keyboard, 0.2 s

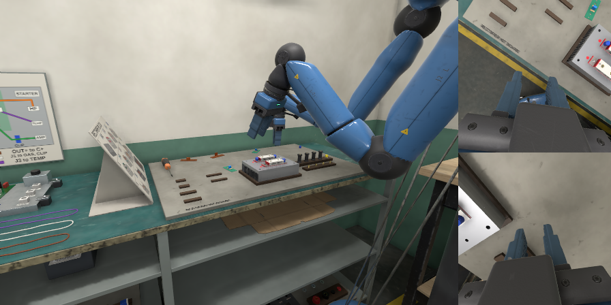R 235 266 1084, -1 100 0, -3 0 100, 28. L 84 135 677, -32 91 27, 65 0 76, 38. Base. Camera 386, 0 28 96, 100 1 0

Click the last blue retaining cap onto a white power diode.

R> d34 f7 w46 e6
